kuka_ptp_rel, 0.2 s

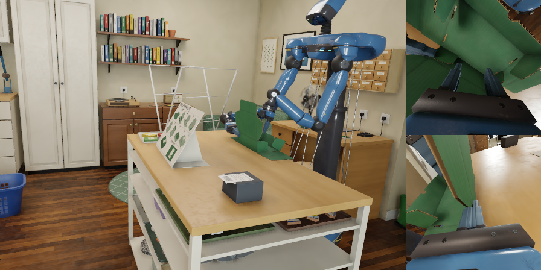R joints 13 19 66 71 -101 85, 530 -107 888, -1 95 -31, 100 -1 -6, 3. L joints -30 9 118 -4 -112 49, 458 19 946, 26 -7 -96, -35 92 -16, 54. Torso joints 688. Base. Camera 1486 1577 1309, -38 -90 -22, -93 38 5

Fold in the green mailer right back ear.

R: PTP_REL {A1 0.04, A2 -0.12, A3 0.36, A4 -0.04, A5 -0.06, A6 -0.33}
R: GRIP(0.9)
L: PTP_REL {A1 3.09, A2 -2.60, A3 5.15, A4 1.75, A5 0.20, A6 10.73}
L: GRIP(44.1)
